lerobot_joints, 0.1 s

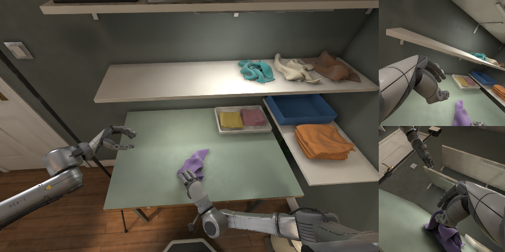R joints 15 27 -81 74 -104 -61 141, 444 6 876, 78 38 -50, 45 23 87, 18, tips 16 33 134, 25 68 135, 7 68 135, -11 69 131. L joints 6 63 -43 118 22 -2 90, 529 207 1081, 9 -87 -49, -98 0 -17, 33, tips 15 -26 134, 25 -75 136, 7 -75 135, -11 -76 131. Torso joints 927. Base. Camera 131 -3 1622, 65 -4 -76, -6 -100 0
{"right_j1.pos": 14.9, "right_j2.pos": 26.6, "right_j3.pos": -81.0, "right_j4.pos": 73.9, "right_j5.pos": -104.1, "right_j6.pos": -61.5, "right_j7.pos": 141.1, "right_grip.pos": 18, "right_thumb_x.pos": 15.7, "right_thumb_y.pos": 33.1, "right_thumb_z.pos": 134.2, "right_index_x.pos": 24.7, "right_index_y.pos": 67.7, "right_index_z.pos": 135.4, "right_middle_x.pos": 6.8, "right_middle_y.pos": 67.6, "right_middle_z.pos": 135.4, "right_ring_x.pos": -11.4, "right_ring_y.pos": 68.7, "right_ring_z.pos": 131.0, "left_j1.pos": 6.4, "left_j2.pos": 63.3, "left_j3.pos": -42.9, "left_j4.pos": 117.7, "left_j5.pos": 22.1, "left_j6.pos": -1.7, "left_j7.pos": 89.6, "left_grip.pos": 32, "left_thumb_x.pos": 14.5, "left_thumb_y.pos": -26.0, "left_thumb_z.pos": 134.0, "left_index_x.pos": 24.9, "left_index_y.pos": -75.0, "left_index_z.pos": 135.6, "left_middle_x.pos": 6.8, "left_middle_y.pos": -75.2, "left_middle_z.pos": 135.5, "left_ring_x.pos": -11.5, "left_ring_y.pos": -75.5, "left_ring_z.pos": 130.9, "t1.pos": 926.9, "forward.pos": 0.0, "left.pos": 0.0, "turn_left.pos": 0.0}

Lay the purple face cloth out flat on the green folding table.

{"right_j1.pos": 14.8, "right_j2.pos": 26.5, "right_j3.pos": -81.2, "right_j4.pos": 73.1, "right_j5.pos": -104.5, "right_j6.pos": -61.8, "right_j7.pos": 141.8, "right_grip.pos": 9, "right_thumb_x.pos": 16.7, "right_thumb_y.pos": 38.0, "right_thumb_z.pos": 134.2, "right_index_x.pos": 24.7, "right_index_y.pos": 62.5, "right_index_z.pos": 135.4, "right_middle_x.pos": 6.8, "right_middle_y.pos": 62.5, "right_middle_z.pos": 135.4, "right_ring_x.pos": -11.4, "right_ring_y.pos": 64.8, "right_ring_z.pos": 131.0, "left_j1.pos": 6.4, "left_j2.pos": 63.3, "left_j3.pos": -42.9, "left_j4.pos": 117.6, "left_j5.pos": 22.1, "left_j6.pos": -1.7, "left_j7.pos": 89.6, "left_grip.pos": 32, "left_thumb_x.pos": 14.6, "left_thumb_y.pos": -25.8, "left_thumb_z.pos": 134.4, "left_index_x.pos": 24.9, "left_index_y.pos": -74.9, "left_index_z.pos": 135.5, "left_middle_x.pos": 6.7, "left_middle_y.pos": -75.6, "left_middle_z.pos": 135.5, "left_ring_x.pos": -11.5, "left_ring_y.pos": -75.4, "left_ring_z.pos": 130.9, "t1.pos": 926.9, "forward.pos": 0.1, "left.pos": 0.0, "turn_left.pos": 0.0}
